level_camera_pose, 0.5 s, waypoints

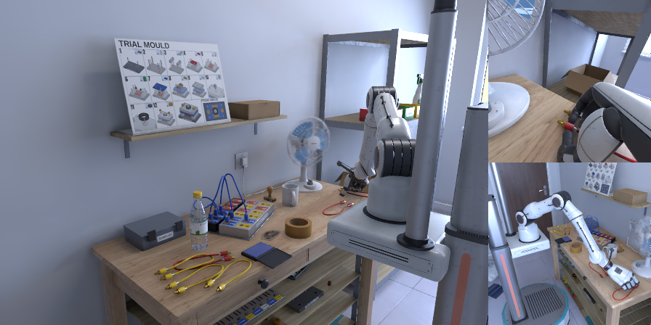R 525 639 1825, -32 88 36, 49 -17 85, 7, tips 26 46 154, 25 87 157, 9 62 105, -14 57 94, -30 56 85. Base. Camera 641, 0 25 97, 100 0 0
R631660706468588536549483585007t500500500i500500500m500500500r500500500l500500500 B500500500

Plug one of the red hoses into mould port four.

R631660707469588536549483585000t499505500i500493500m500499500r500500499
